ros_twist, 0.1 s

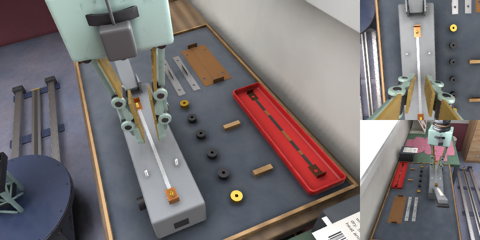R 585 -451 903, 0 0 -100, 98 -17 0, 22. Camera 562 -781 1245, 16 67 -72, 94 -34 -11

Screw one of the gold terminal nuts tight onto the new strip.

twist: {linear: {x: 0.072, y: -0.089, z: 0.004}, angular: {x: -0.03, y: -0.02, z: -1.34}}
gripper: {position: 0.034}
